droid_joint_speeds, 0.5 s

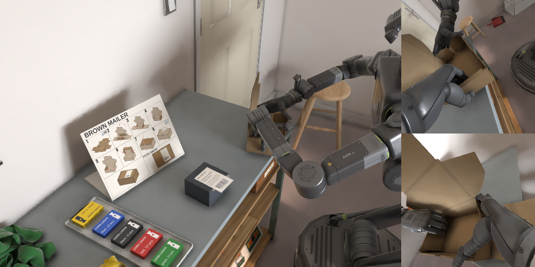R joints 33 60 -51 117 46 -17 96, 469 -118 843, 10 94 -34, 98 -16 -15, 96, tips 16 -36 106, 21 130 107, 4 130 108, -12 130 104, -31 125 83. L joints 66 30 -63 92 87 -75 -42, 470 47 813, 0 5 -100, 8 100 5, 14, tips 15 -34 123, 20 -64 125, 4 -64 124, -13 -68 121, -28 -62 109. Torso joints 225. Base. Camera 388 1369 1831, 20 -78 -59, -97 -25 0

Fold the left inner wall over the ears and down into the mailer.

[0.00, 0.00, 0.00, 0.00, 0.00, 0.00, 0.00, 0.00, 0.000, 0.000, 0.000, 0.000, 0.000, 0.000, 0.000, 0.000, 0.000, 0.000, 0.000, 0.000, 0.000, 0.000, 0.000, 0.00, 0.00, 0.00, 0.00, 0.00, 0.00, 0.00, 1.00, 0.003, -0.017, -0.008, 0.000, 0.010, -0.003, -0.001, 0.012, -0.002, 0.000, 0.005, 0.000, 0.000, 0.008, 0.000, 0.000, 0.000, 0.000, 0.002]
